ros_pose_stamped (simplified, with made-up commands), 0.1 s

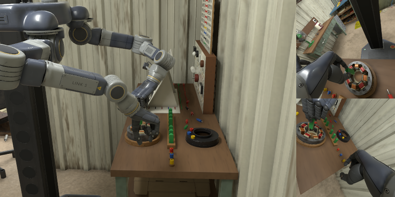R 416 -277 119, 0 0 -100, 82 58 0, 13, tips 15 27 124, 15 67 126, 6 43 74, -10 40 66, -21 39 60. L 378 -40 123, 0 0 -100, 80 60 0, 4, tips 15 -33 124, 16 -58 126, 7 -45 64, -10 -42 56, -22 -41 51. Base. Camera 489 -1177 583, -6 94 -33, 100 6 -1
right_pose: {position: {x: 0.4162, y: -0.2769, z: 0.1188}, orientation: {x: -0.459, y: -0.889, z: -0.001, w: 0.000}}
right_gripper: {position: 0.0134}
right_thumb: {thumb_x: 0.0154, thumb_y: 0.0268, thumb_z: 0.1240}
right_index: {index_x: 0.0152, index_y: 0.0668, index_z: 0.1255}
right_middle: {middle_x: 0.0062, middle_y: 0.0435, middle_z: 0.0738}
right_ring: {ring_x: -0.0101, ring_y: 0.0399, ring_z: 0.0660}
right_little: {little_x: -0.0211, little_y: 0.0393, little_z: 0.0597}
left_pose: {position: {x: 0.3782, y: -0.0399, z: 0.1230}, orientation: {x: 0.446, y: 0.895, z: 0.000, w: 0.002}}
left_gripper: {position: 0.0038}
left_thumb: {thumb_x: 0.0153, thumb_y: -0.0328, thumb_z: 0.1243}
left_index: {index_x: 0.0157, index_y: -0.0584, index_z: 0.1255}
left_middle: {middle_x: 0.0068, middle_y: -0.0449, middle_z: 0.0636}
left_ring: {ring_x: -0.0099, ring_y: -0.0421, ring_z: 0.0560}
left_little: {little_x: -0.0219, little_y: -0.0414, little_z: 0.0509}
base: {forward: 0.0000, left: 0.0000, turn_left: 0.000}

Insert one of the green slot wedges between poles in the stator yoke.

right_pose: {position: {x: 0.4160, y: -0.2770, z: 0.1185}, orientation: {x: -0.459, y: -0.889, z: 0.000, w: 0.000}}
right_gripper: {position: 0.0126}
right_thumb: {thumb_x: 0.0152, thumb_y: 0.0269, thumb_z: 0.1240}
right_index: {index_x: 0.0149, index_y: 0.0669, index_z: 0.1254}
right_middle: {middle_x: 0.0061, middle_y: 0.0429, middle_z: 0.0731}
right_ring: {ring_x: -0.0102, ring_y: 0.0397, ring_z: 0.0660}
right_little: {little_x: -0.0207, little_y: 0.0394, little_z: 0.0598}
left_pose: {position: {x: 0.3471, y: -0.0542, z: 0.1195}, orientation: {x: 0.540, y: 0.841, z: 0.000, w: 0.002}}
left_gripper: {position: 0.0000}
left_thumb: {thumb_x: 0.0161, thumb_y: -0.0400, thumb_z: 0.1226}
left_index: {index_x: 0.0169, index_y: -0.0502, index_z: 0.1230}
left_middle: {middle_x: 0.0068, middle_y: -0.0446, middle_z: 0.0636}
left_ring: {ring_x: -0.0108, ring_y: -0.0428, ring_z: 0.0553}
left_little: {little_x: -0.0218, little_y: -0.0422, little_z: 0.0512}
base: {forward: 0.0000, left: -0.0001, turn_left: 0.000}
